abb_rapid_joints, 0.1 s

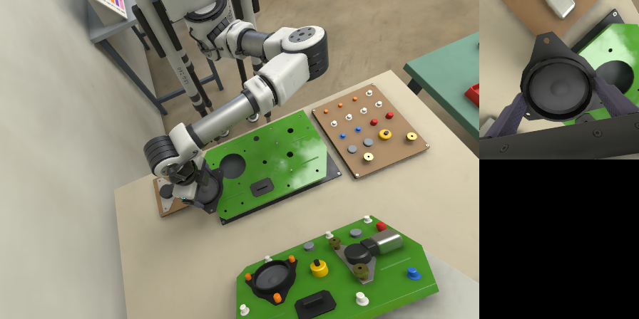R joints -28 106 85 109 73 89 40, 647 -219 121, 0 0 -100, -85 52 0, 96. Torso joints 628. Base. Camera 898 -77 705, -44 -2 -90, 37 91 -20
MoveAbsJ [-28.3,106.3,85.5,109.4,73.0,88.7,39.9], vmax, fine, tool0;
g_MoveTo 95.7;
Set_torso [628.2];
Set_base [0.0,0.0,0.0];

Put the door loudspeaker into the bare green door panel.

MoveAbsJ [-28.2,106.4,85.4,109.3,72.9,88.8,39.9], vmax, fine, tool0;
g_MoveTo 85.7;
Set_base [-22.0,34.7,0.0];
